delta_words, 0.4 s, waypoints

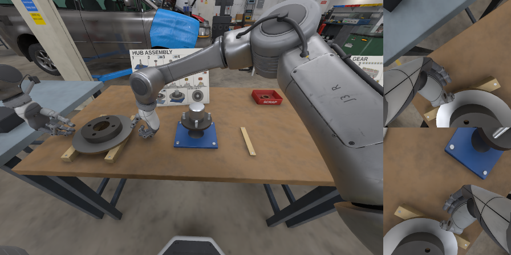R -223 367 394, -78 62 8, 61 79 -6, 27, tips 15 29 134, 25 73 135, 7 72 135, -11 44 72. L -516 368 403, 79 61 3, 61 -79 3, 27, tips 15 -29 134, 26 -72 135, 7 -73 135, -11 -44 71. Base. Camera 413, 0 67 74, 100 0 0

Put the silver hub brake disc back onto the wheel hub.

R left 39 down 12 tipaway 0 open 1t500500500i500500501m500500500r500500500 L right 38 down 11 near 2 tipaway 0 open 1t500500500i500499500m500500500r501500500 B500500500
